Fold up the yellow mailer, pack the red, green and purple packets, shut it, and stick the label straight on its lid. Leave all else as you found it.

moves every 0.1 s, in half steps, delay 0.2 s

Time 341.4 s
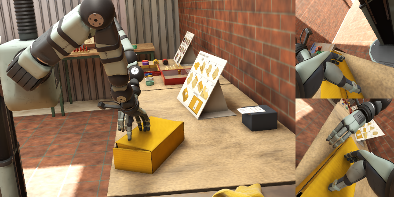C514 R482606555500600500543500590081t513490603i520588605m503589605r489590602e467499494 L469607585500600501537499593081t512511603i518412605m504410605r487409602e453505644

R499512501m501500500 L474482534
R499508501 L483488529
R497508500i500503499m501500500 L492494518
Rm502501501
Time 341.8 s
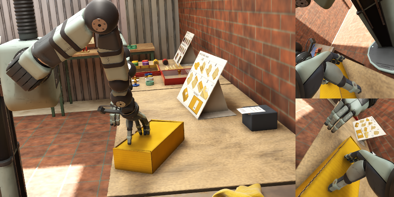C514 R482609555500600500543500590081t513489603i518587605m503590605r489590602e469502494 L463603590501600501537499593081t512511603i518412605m504410605r489410602e448500650

hold
hold
hold
hold
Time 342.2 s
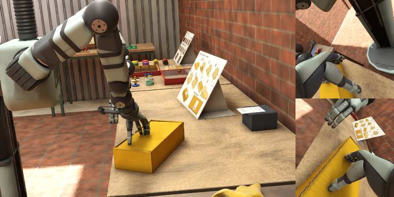C514 R482610555501600501543499590081t513489603i517588605m503589605r489590602e469502494 L461602593500600501537499593081t512511603i518412605m504410605r489410602e446499651

hold
hold
hold
hold
Rm502502501
hold
hold
hold
hold
hold
hold
hold
hold
hold
Rm502503500
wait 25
R496498501t500504501i500497501m500497500r500496500 L527492533509498489500t500491502i500503501m500504501r500504500e488488505
R496488501t500507501i500493501m500493500r500493500 L553484562521496478500t500487502i500507501m500508501r500508500e477470502
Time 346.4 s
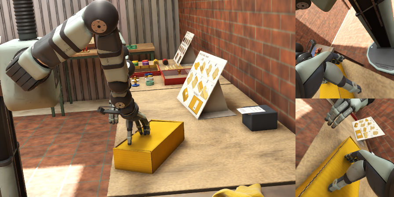C514 R482610555501600501543498590081t513489603i518588605m503590605r489590602e469502494 L461602593500600501537499593081t512511603i518412605m504410605r489410602e446499651

R497480503t500509501i500490500m500489500r500490500 L560480575525498477500t500486501i500510500m500510500r500510500e476464492
R497474500t500510500i500491499m500489500r500490500 L556480576525500477500t500488500i500509499m500511499r500510500
R493464490t500511500m500489500r500490500 L557478578527500476500t500490500m500511500r500510500
R490458482t500511500i500495499m500489500r500490500 L554478578528500477500t500490500i500505499m500511500r500511500
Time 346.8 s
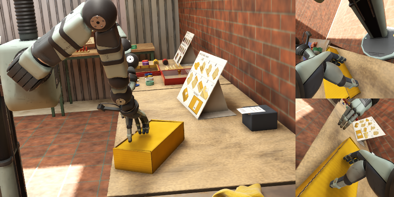C514 R482607555500600500543500590069t513497604i517578607m504581605r489581602e468500494 L473599607514598516535480592064t513497605i518422607m504419605r489420602e442494651

R490456480t500506500i500494500m500489500r500490500 L553480579528502477500t500489500i500507500m500511500r500511500
R490454477t500506500i500494500m500495500r500495500 L551482583529502479500t500490500i500510501m500511500r500511500
R496454469t500505500i500494500m500497500r500496500 L550482585529504479500t500497500i500511500m500510500r500510500
R503454462t500501500i500499500 L548484583531504480500t500497500i500510500m500505500r500505500
